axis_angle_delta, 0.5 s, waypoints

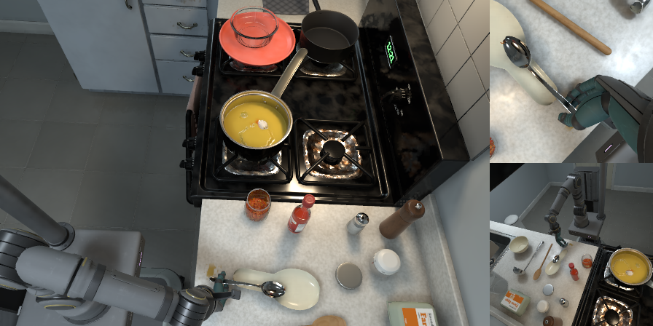R 429 25 938, 21 82 -53, 7 -55 -83, 16, tips 13 25 104, 20 54 105, 5 54 104. Camera 439 -152 1833, 4 49 -87, 100 2 5

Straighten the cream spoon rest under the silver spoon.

position: -1.3 -1.3 5.0; rotation: 0.99 -0.02 0.16 0.7; gripper: 3.2; thumb: 0.0 -0.7 0.0; index: 0.0 0.7 0.0; middle: 0.0 0.9 0.1
